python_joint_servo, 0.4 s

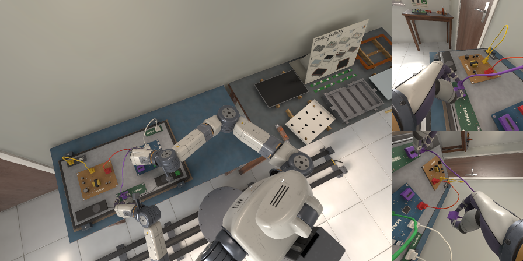R joints 82 -1 -80 89 28 -72 11, 596 175 230, 68 -22 -69, 37 92 7, 10, tips 15 30 124, 15 65 125, 7 45 62, -10 43 56, -22 42 51. L joints -2 43 -4 128 3 -80 108, 519 369 94, 63 -22 -74, -35 -94 -2, 10, tips 15 -29 124, 15 -64 125, 7 -45 63, -10 -43 56, -22 -42 51. Torso joints 664. Base. Camera 256 198 1166, 23 -28 -93, -70 -71 4
right.servo_j([1.427, -0.019, -1.403, 1.554, 0.491, -1.260, 0.184])
right.gripper.move(0.010)
right.move_thumb(0.015, 0.030, 0.124)
right.move_index(0.015, 0.065, 0.125)
right.move_middle(0.007, 0.045, 0.062)
right.move_ring(-0.010, 0.043, 0.056)
right.move_little(-0.022, 0.042, 0.051)
left.servo_j([-0.033, 0.755, -0.070, 2.240, 0.049, -1.404, 1.893])
left.gripper.move(0.010)
left.move_thumb(0.015, -0.029, 0.124)
left.move_index(0.015, -0.064, 0.125)
left.move_middle(0.007, -0.045, 0.063)
left.move_ring(-0.010, -0.043, 0.056)
left.move_little(-0.022, -0.042, 0.051)
torso.move(0.664)
base.move(0.000, 0.000, 0.000)

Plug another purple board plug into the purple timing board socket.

right.servo_j([1.447, -0.016, -1.417, 1.554, 0.506, -1.250, 0.199])
right.gripper.move(0.000)
right.move_thumb(0.017, 0.051, 0.117)
right.move_index(0.018, 0.045, 0.119)
right.move_middle(0.007, 0.044, 0.063)
left.servo_j([-0.037, 0.761, -0.076, 2.237, 0.044, -1.397, 1.903])
left.gripper.move(0.000)
left.move_thumb(0.017, -0.049, 0.117)
left.move_index(0.018, -0.045, 0.119)
left.move_ring(-0.011, -0.042, 0.056)
torso.move(0.661)
